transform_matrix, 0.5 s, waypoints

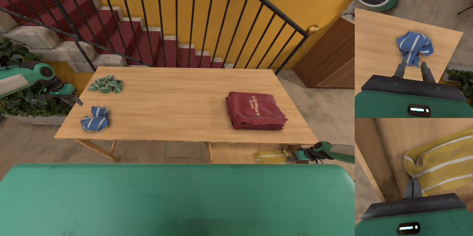R 310 -749 728, 0 6 -100, 2 100 6, 2. L 543 562 1024, 0 -1 -100, 1 100 -1, 41. Base. Head 0 57. Camera 123 0 1533, 54 0 -84, 0 -100 0
right matrix: -1.000 0.016 0.002 0.310 0.016 0.998 0.061 -0.749 -0.001 0.061 -0.998 0.728; gripper: 0.002
left matrix: -1.000 0.011 -0.001 0.543 0.011 1.000 -0.009 0.562 0.001 -0.009 -1.000 1.024; gripper: 0.041
base: 0.000 0.000 0.000
head: 0.002 1.001

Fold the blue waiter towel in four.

right matrix: -1.000 0.016 0.002 0.310 0.016 0.998 0.059 -0.756 -0.001 0.059 -0.998 0.739; gripper: 0.026
left matrix: -1.000 0.011 0.001 0.543 0.011 1.000 -0.001 0.563 -0.001 -0.001 -1.000 1.024
base: 0.000 0.000 0.001
head: 0.002 0.999
